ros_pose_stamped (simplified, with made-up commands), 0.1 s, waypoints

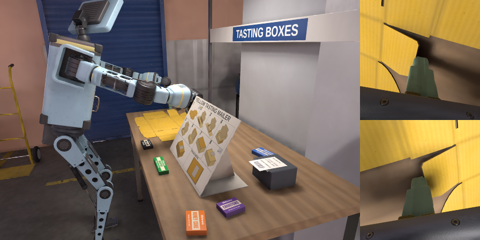R 601 -222 836, -1 33 -94, -1 94 33, 0. L 593 212 836, 2 -33 -94, -2 94 -33, 0. Base. Camera 146 -1505 1326, 28 91 -31, 95 -30 -4
right_pose: {position: {x: 0.6007, y: -0.2224, z: 0.8362}, orientation: {x: 0.006, y: -0.986, z: -0.169, w: 0.003}}
right_gripper: {position: 0.0000}
left_pose: {position: {x: 0.5933, y: 0.2115, z: 0.8357}, orientation: {x: -0.013, y: 0.986, z: -0.168, w: 0.009}}
left_gripper: {position: 0.0000}
base: {forward: 0.0000, left: 0.0000, turn_left: 0.000}

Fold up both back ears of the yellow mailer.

right_pose: {position: {x: 0.5998, y: -0.1758, z: 0.8640}, orientation: {x: 0.007, y: -0.984, z: -0.181, w: 0.003}}
right_gripper: {position: 0.0004}
left_pose: {position: {x: 0.5931, y: 0.1653, z: 0.8633}, orientation: {x: -0.011, y: 0.983, z: -0.180, w: 0.008}}
base: {forward: -0.0003, left: -0.0001, turn_left: -0.001}
